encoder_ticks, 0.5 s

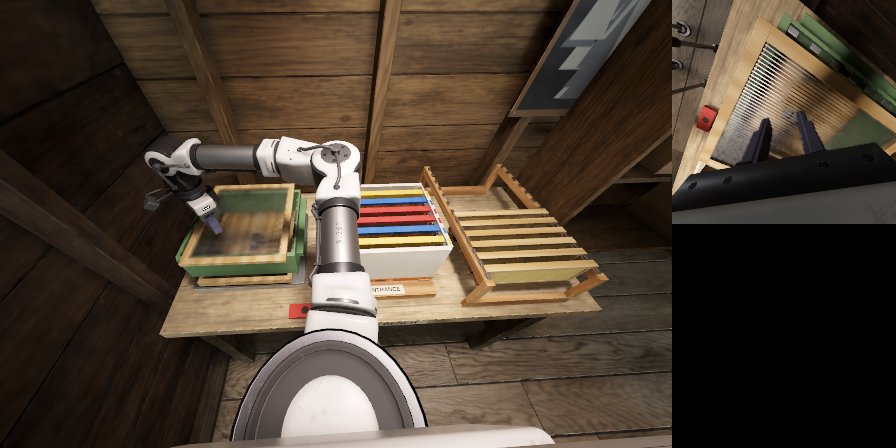R joints 10 99 -92 92 -81 88 -53, 684 324 245, 0 -1 -100, 71 71 0, 35. Torso joints 684. Base. Camera 248 -4 732, 65 -4 -76, -5 -100 0
2158,3173,999,3090,1122,3049,1442,35,684,0,0,2048

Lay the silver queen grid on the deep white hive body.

2069,3148,993,2938,1106,3060,1134,35,684,0,0,2048
